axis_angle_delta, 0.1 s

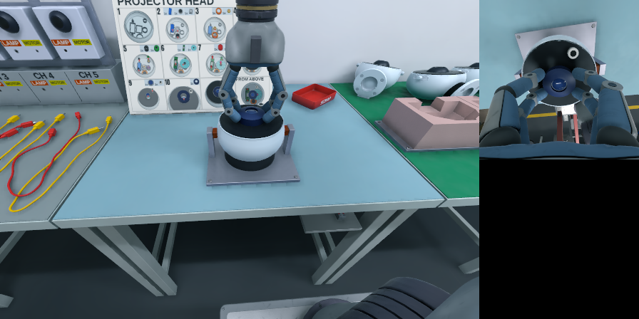R 661 137 881, 0 0 -100, -11 -99 0, 41, tips 19 -29 147, 18 28 146, -18 29 146, -18 -29 146. Base. Head -4 43. Camera 317 184 1071, 73 -5 -68, -7 -100 0

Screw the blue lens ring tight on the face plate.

position: 0.0 0.0 0.1; rotation: -0.07 0.08 -0.99 0.2; gripper: 4.9; thumb: 0.0 -0.4 0.0; index: 0.0 0.5 0.0; middle: 0.0 0.4 0.0; ring: 0.0 -0.5 0.0
base: 0.0 0.0 0.0
head: -0.1 0.0
